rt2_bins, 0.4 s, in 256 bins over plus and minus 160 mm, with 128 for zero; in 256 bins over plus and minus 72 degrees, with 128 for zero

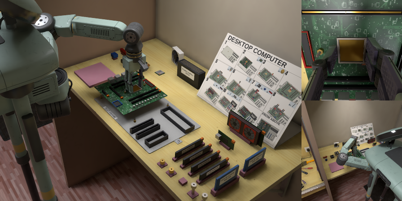R 609 58 922, 0 1 -100, -100 1 0, 44. Base. Camera -71 -976 1761, 48 65 -60, 80 -59 0

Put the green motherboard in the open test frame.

0 129 115 114 128 128 128 183 128 128 128
